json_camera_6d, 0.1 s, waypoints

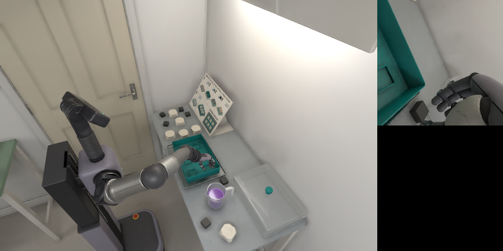R 101 226 1176, 21 81 54, 86 -42 29, 24, tips 13 21 105, 17 57 105, 3 57 105, -11 58 102. Base. Camera 1099, -3 -73 -68
{"arm": {"position": [0.101, 0.226, 1.176], "rotation": [-0.458, -0.406, 0.791, 0.863, -0.415, 0.287], "gripper": 0.024, "thumb": [0.013, 0.021, 0.105], "index": [0.017, 0.057, 0.105], "middle": [0.003, 0.057, 0.105], "ring": [-0.011, 0.058, 0.102]}, "base": [0.000, 0.000, 0.000]}

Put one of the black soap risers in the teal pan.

{"arm": {"position": [0.201, 0.259, 1.180], "rotation": [-0.422, -0.336, 0.842, 0.887, -0.346, 0.306], "gripper": 0.024, "thumb": [0.013, 0.021, 0.105], "index": [0.017, 0.057, 0.105], "middle": [0.003, 0.057, 0.105], "ring": [-0.011, 0.058, 0.102]}, "base": [0.000, 0.000, 0.000]}
